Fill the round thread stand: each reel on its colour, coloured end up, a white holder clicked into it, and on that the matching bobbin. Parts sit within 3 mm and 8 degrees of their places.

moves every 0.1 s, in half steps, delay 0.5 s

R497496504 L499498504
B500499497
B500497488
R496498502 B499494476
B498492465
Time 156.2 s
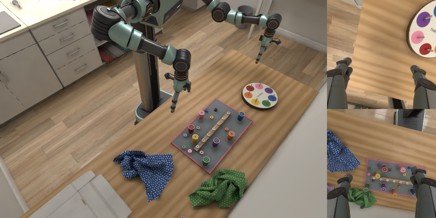C552 R512691414500600500551500586126t500425646i512574647m488574647e441601433 L652723533500600500449500414126t500575645i512426647m488426647e584669573

B498489454
B498486444
B497484434
B496483427
B496482422
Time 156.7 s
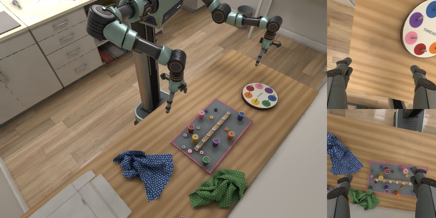C552 R502691412500600500556500583126t500425646i512574647m488574647e431601434 L649723521500600500444500417126t500575645i512426647m488426647e583669566

B496481420
B496480418
B496480417
B496481421
B496483426
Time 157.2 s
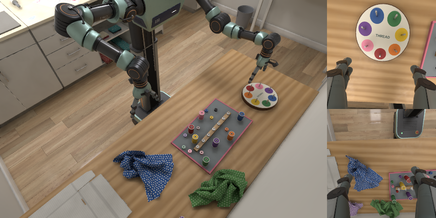C552 R454691404500600500576500565126t500425646i512574647m488574647e396601443 L624723472500600500424500435126t500575645i512426647m488426647e574669536

B496484431
B497485437
B498487446
B498490458
B498493470
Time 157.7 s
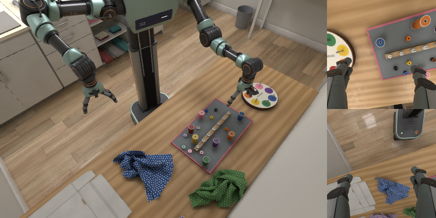C552 R407691410500600500590499544126t500425646i512574647m488574647e357601465 L589723432500600501410500456126t500575645i512426647m488426647e555669504

B499495481
hold
hold
L502500502
hold
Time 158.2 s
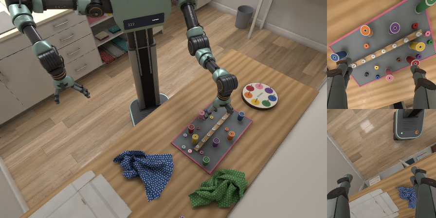C552 R376691422500600500596499527126t500425646i512574647m488574647e337601484 L559723410500600500404501473126t500575645i512426647m488426647e538669487

hold
hold
hold
hold
hold
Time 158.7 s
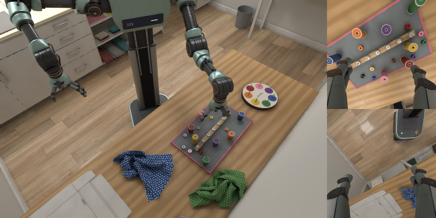C552 R375691423500600500597500526126t500425646i512574647m488574647e336601486 L557723409500600500403500474126t500575645i512426647m488426647e537669486

R500498504 L502500504
R500508504e503504496 L500508504e500506498
R500516504e504514498 L500516504e500516498
R501518506e504518498 L500520502e500518496
R500508504
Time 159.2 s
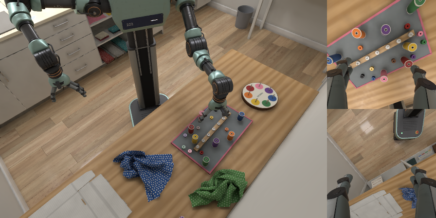C552 R374691423500600500597500526126t500425646i512574647m488574647e336601486 L557723409500600500403500474126t500575645i512426647m488426647e537669486

hold
hold
hold
L497504512t500496500i500504500m500504500
L493508523t500488500i500512500m500512500
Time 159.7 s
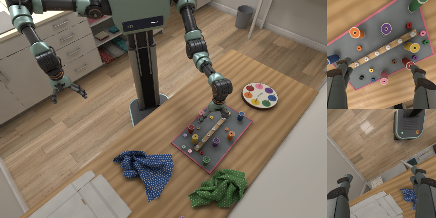C552 R374695423500600500597500526126t500425646i512574647m488574647e336604486 L557727409500600500403500474126t500575645i512426647m488426647e537673486

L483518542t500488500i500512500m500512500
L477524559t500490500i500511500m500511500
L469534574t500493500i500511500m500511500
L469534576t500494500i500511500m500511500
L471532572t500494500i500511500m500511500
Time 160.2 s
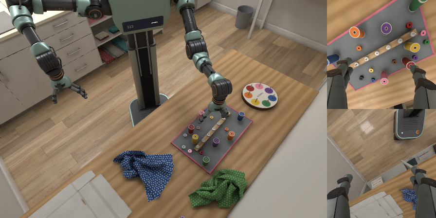C552 R374695423500600500597500526126t500425646i512574647m488574647e336604486 L556728411500600500403500474122t500570646i512431647m488431647e536675488

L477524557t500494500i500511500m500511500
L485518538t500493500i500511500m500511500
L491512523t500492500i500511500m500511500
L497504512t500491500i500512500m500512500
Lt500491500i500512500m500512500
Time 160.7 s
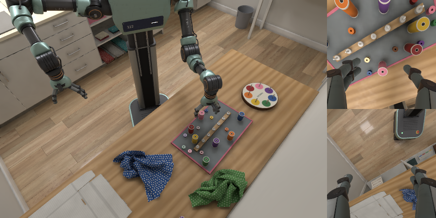C552 R374694423500600500597500526126t500425646i512574647m488574647e336604486 L549735427500600500403500474091t500557646i512449647m488449647e530692503

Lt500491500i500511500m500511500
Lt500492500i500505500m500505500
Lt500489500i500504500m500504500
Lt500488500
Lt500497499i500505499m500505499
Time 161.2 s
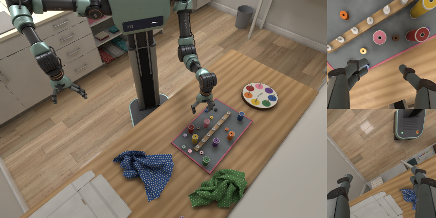C552 R374695423500600500597500526126t500425646i512574647m488574647e336604486 L546738433500600500403500474063t500546646i512465647m488465647e527696509

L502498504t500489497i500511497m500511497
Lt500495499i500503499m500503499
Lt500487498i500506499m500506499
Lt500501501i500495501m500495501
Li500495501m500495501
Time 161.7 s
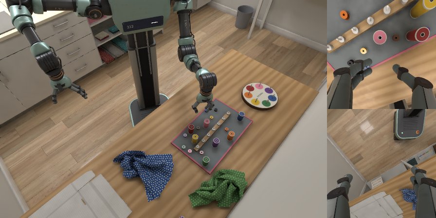C552 R374694423500600500597500526126t500425646i512574647m488574647e336604486 L546738433500600500403500474042t500532646i512472647m488472647e527696509

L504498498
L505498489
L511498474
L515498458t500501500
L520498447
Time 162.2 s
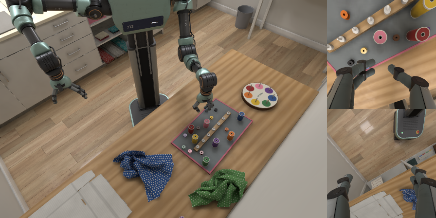C552 R374694423500600500597500526126t500425646i512574647m488574647e336604486 L546738433500600500403500474033t500525645i512476646m488476646e527696509

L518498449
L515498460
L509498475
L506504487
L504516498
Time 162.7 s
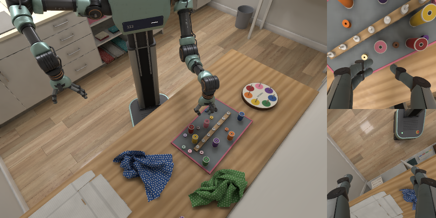C552 R374694423500600500597500526126t500425646i512574647m488574647e336604486 L549738425500600501403500474038t500528645i512473646m488473646e530690501

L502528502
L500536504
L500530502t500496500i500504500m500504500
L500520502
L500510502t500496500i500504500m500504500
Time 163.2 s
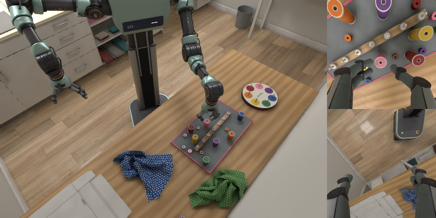C552 R374694423500600500597500526126t500425646i512574647m488574647e336604486 L552740418500600500403500474038t500528645i512473646m488473646e533685495

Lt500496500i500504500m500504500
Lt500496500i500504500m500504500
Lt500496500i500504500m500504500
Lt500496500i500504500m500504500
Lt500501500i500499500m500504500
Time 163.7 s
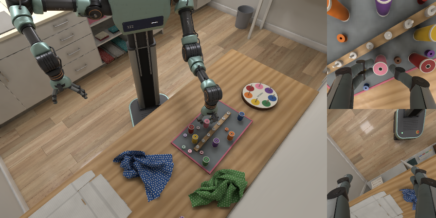C552 R374695423500600500597500526126t500425646i512574647m488574647e336604486 L552747418500600500403500474030t500524645i512477646m488477646e532685495

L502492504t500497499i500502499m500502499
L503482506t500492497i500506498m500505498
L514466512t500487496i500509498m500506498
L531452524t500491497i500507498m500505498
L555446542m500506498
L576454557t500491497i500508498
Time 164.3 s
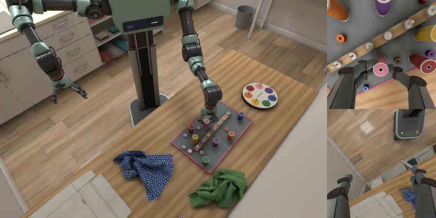C552 R374694423500600500597500526126t500425646i512574647m488574647e336604486 L551746418500600500403500474025t500522646i512479647m488481647e532685495

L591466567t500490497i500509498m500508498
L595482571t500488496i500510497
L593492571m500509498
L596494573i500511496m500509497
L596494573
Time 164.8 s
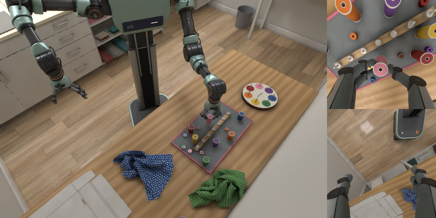C552 R374695423500600500597500526126t500425646i512574647m488574647e336604486 L561736425500600500403500474023t500520645i512480646m488481646e539688501

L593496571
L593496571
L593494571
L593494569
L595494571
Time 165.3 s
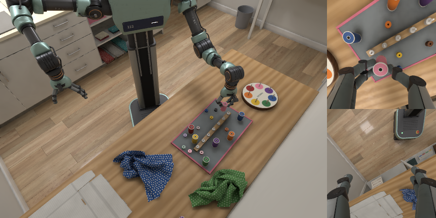C552 R374694423500600500597500526126t500425646i512574647m488574647e336604486 L583733442500600500403500474022t500520645i512480646m488481646e557690516

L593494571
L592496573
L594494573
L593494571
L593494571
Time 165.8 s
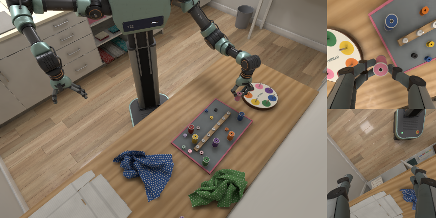C552 R374694423500600500597500526126t500425646i512574647m488574647e336604486 L607732459500600500403500474022t500520645i512480646m488482646e575684532

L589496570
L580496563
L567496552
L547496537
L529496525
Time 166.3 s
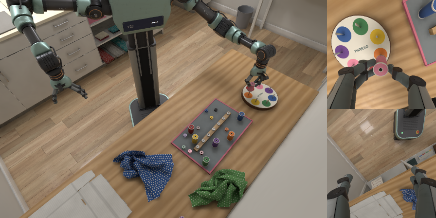C552 R374694423500600500597500526126t500425646i512574647m488574647e336604486 L633731479500600500403500474022t500520645i512480646m488482646e586673543

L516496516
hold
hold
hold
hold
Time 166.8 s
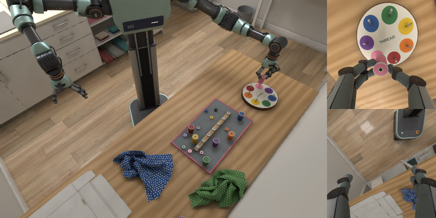C552 R375694423500600500597500526126t500425646i512574647m488574647e336604486 L648731490499600500403499474022t500520645i512480646m488482646e590667544

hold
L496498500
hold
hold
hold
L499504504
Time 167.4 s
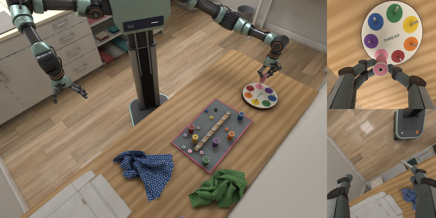C552 R375694423500600500597500526126t500425646i512574647m488574647e336604486 L650731492500600500403500474022t500520645i512480646m488482646e590667544

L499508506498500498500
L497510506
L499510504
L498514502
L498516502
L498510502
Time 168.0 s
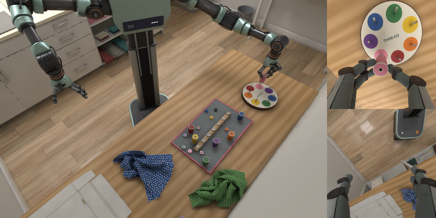C552 R374694423500600500597500526126t500425646i512574647m488574647e336604486 L649732492500600500403500474022t500520645i512480646m488482646e590667545

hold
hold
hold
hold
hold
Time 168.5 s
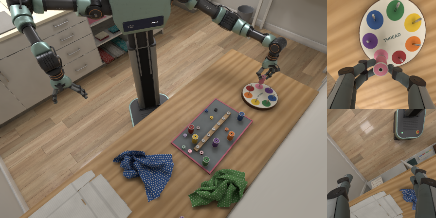C552 R375694423500600500597500526126t500425646i512574647m488574647e336604486 L649736492501600499403500474022t500520645i512480646m488482646e589668545

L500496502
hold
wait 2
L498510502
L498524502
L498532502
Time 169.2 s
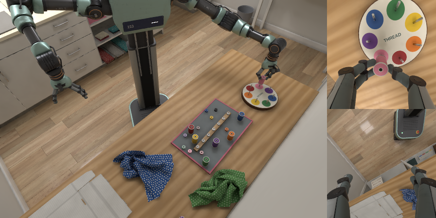C552 R374694423500600500597500526126t500425646i512574647m488574647e336604486 L649736492501600499403501474022t500520645i512480646m488482646e589668545

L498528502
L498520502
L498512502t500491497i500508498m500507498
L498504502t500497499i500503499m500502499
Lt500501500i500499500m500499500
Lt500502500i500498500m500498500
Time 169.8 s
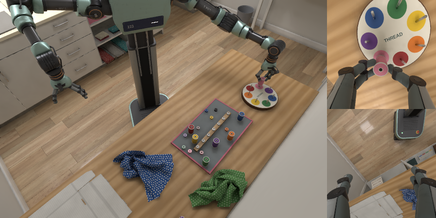C552 R375694423500600500597500526126t500425646i512574647m488574647e336604486 L650741492501600499403500474022t500520645i512480646m488482646e588670542

Lt500503500i500497500m500497500
Li500497500m500497500
Lt500502500
Li500499500m500498500
Lt500504500i500497500m500495500
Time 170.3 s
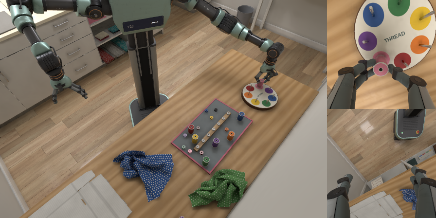C552 R374694423500600500597500526126t500425646i512574647m488574647e336604486 L649743492501600499403501474026t500522645i512478647m488480646e587671541

L498488502t500504500i500497500
L498474500
L494458499
L485450492i500499500
L463462478
L439480461
L419496449
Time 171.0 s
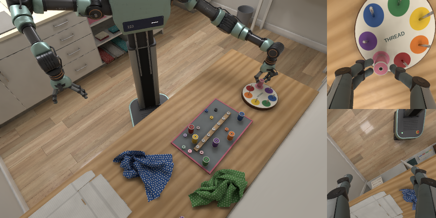C552 R375694423500600500597500526126t500425646i512574647m488574647e336604486 L649741492501600499403501474037t500528645i512473647m488473646e588670543

L410500440
L408502439500500502500
L404502437
L406502439
L408502439
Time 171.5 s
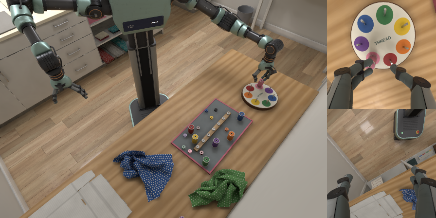C552 R374694423500600500597500526126t500425646i512574647m488574647e337604485 L638734485501600499403501474038t500528645i512473647m488473646e587672547

L406502437
L408502439
L406500439
L404502437
L406502437
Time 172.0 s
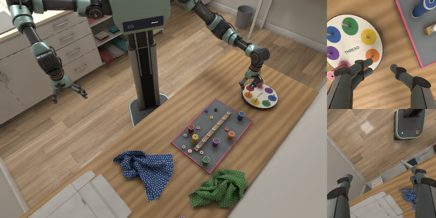C552 R374694423500600500597500526126t500425646i512574647m488574647e336604486 L612735466500600500403500474039t500528645i512473647m488473646e578682539

L406502437
L406502439
L408502439
L408502441
L408502439
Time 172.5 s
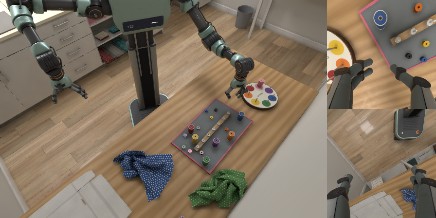C552 R374694423500600500597500526126t500425646i512574647m488574647e336604486 L588736450500600499403500474039t500528645i512473647m488473646e562691525

L406502439
L408502439
L408502439
L408502439
L412500442
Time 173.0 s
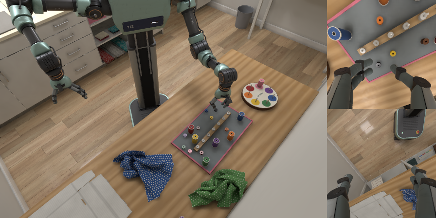C552 R374694423500600500597500526126t500425646i512574647m488574647e336604486 L564737433500600500403500474039t500528645i512473647m488473646e543693510

L417500444
L432502454
L445500464
L461500477
L478498487
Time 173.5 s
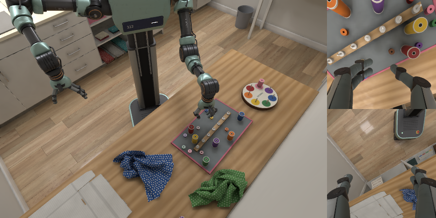C552 R374695423500600500597500526126t500425646i512574647m488574647e336604486 L542738418500600500403500474039t500528645i512473647m488473646e526686496

L492498497
hold
hold
hold
hold
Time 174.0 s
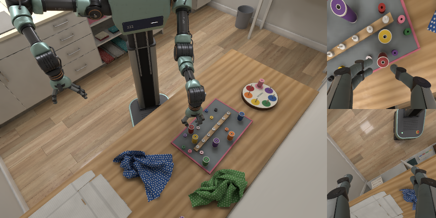C552 R374695423500600500597500526126t500425646i512574647m488574647e336604486 L529738409500600500403500474039t500528645i512473647m488473646e520679489

hold
L504500503
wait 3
L499510504
L498524502500500502500
L498534502
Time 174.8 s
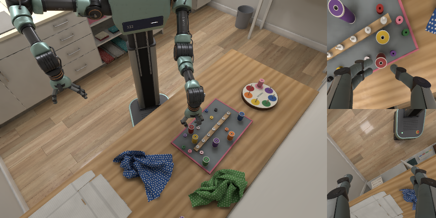C552 R374695423500600500597500526126t500425646i512574647m488574647e336604486 L529738409500600500403500474039t500528645i512473647m488473646e520679488

L502532502500500500500t500496500i500504500m500504500
L500526504t500495500i500505500m500505500
L500516504t500495500i500505500
Lt500495500i500505500m500505500
Lt500495500i500505500m500505500
Lt500495500i500505500
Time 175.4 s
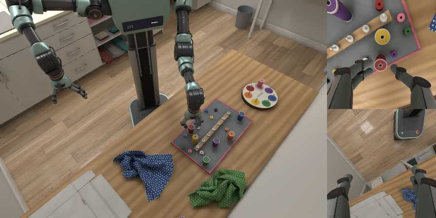C552 R374695423500600500597500526126t500425646i512574647m488574647e336604486 L529744409500600500403500474038t500528645i512473647m488473646e521678488

Lt500499500i500501500m500500501
Lt500495498i500504498m500503499
L500496504t500490496i500508497m500507497
L500486504t500486495i500511496m500510496
L502474504
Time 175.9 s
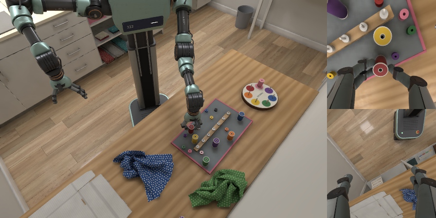C552 R374694423500600500597500526126t500425646i512574647m488574647e336604486 L529747409500600500403500474025t500521646i512479647m488480647e521678488

L514462512i500511497
L529456525t500490496i500509497m500508498
L555466542t500492497i500508498m500506498
L576480557t500490497i500509498m500507498
L591490569t500489496i500510497m500508497
L593490571t500487495m500509497
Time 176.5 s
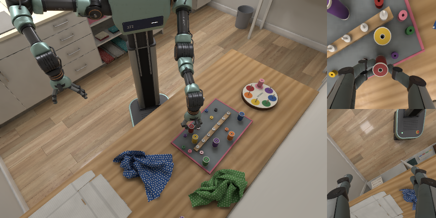C552 R374695423500600500597500526126t500425646i512574647m488574647e336604486 L529744409500600500403500474023t500520645i512480646m488481646e520679489

L596490573
L593490571i500511497
L596490573t500492498i500508498m500506499
L593490571
L593488571
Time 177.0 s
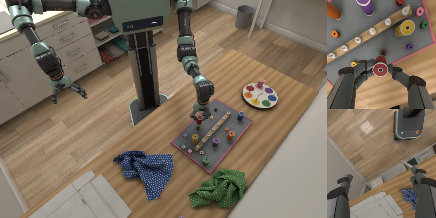C552 R374694423500600500597500526126t500425646i512574647m488574647e336604486 L548737424500600499403500474023t500520645i512480647m488481646e530690501

L596488573t500491497m500506498
L596490573
L593490571
L593490571
L593488569
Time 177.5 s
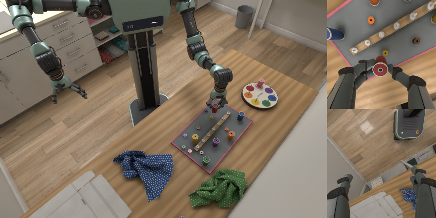C552 R374694423500600500597500526126t500425646i512574647m488574647e336604486 L569735440500600500403500475023t500520645i512480647m488481647e548695516

L594490573
L591490571
L591490571
L593488571
L589490568
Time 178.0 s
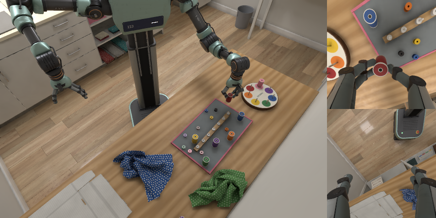C552 R374694423500600500597500526126t500425646i512574647m488574647e336604486 L596732460500600500403500475023t500520645i512480647m488481646e569689533

L584490564
L574490558
L556490546
L538494532
L523496519
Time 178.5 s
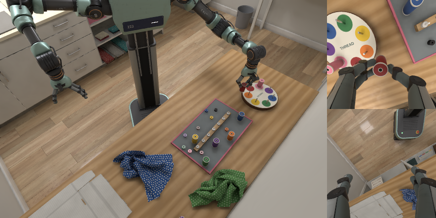C552 R374694423500600500597500526126t500425646i512574647m488574647e336604486 L618730476500600500403500474023t500520645i512480647m488481646e585675549

L509498511
hold
L498498502
hold
hold
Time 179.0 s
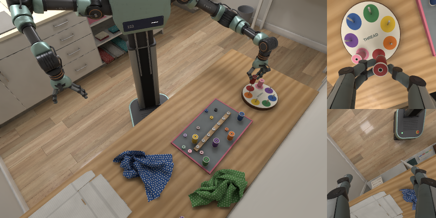C552 R374694423500600500597500526126t500425646i512574647m488574647e336604486 L633729488500600500403499474023t500520645i512480647m488481646e590667555

hold
hold
L496498500
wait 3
L498508502
L499518504
L498524502
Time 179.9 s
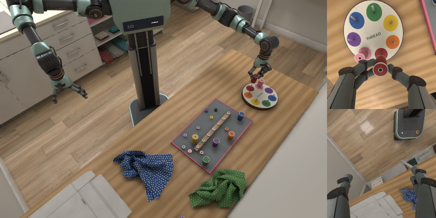C552 R374694423500600500597500526126t500425646i512574647m488574647e336604486 L633729488500600500403500474023t500520645i512480647m488481646e590667555

L500522502
L500522502
L500518502
L498510502
hold
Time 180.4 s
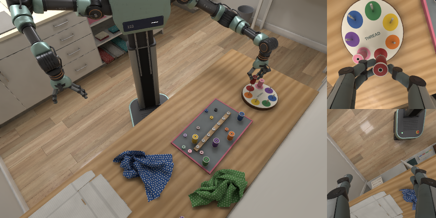C552 R374694423500600500597500526126t500425646i512574647m488574647e336604486 L633732488500600500403500474023t500520645i512480647m488481646e589669554

hold
hold
L498510502
L498524502
L498530502
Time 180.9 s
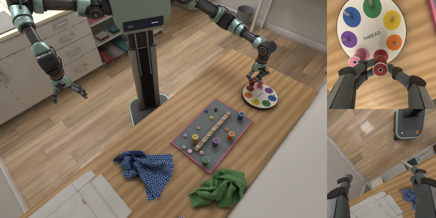C552 R374694423500600500597500526126t500425646i512574647m488574647e336604485 L633736488500600500403500474023t500520645i512480647m488481646e588671553

L500528502
L498520502
L498512502t500493498i500506498m500505499
L498504502t500498499i500502499m500502499
Lt500501500i500499500m500499500
Lt500502500i500498500m500498500
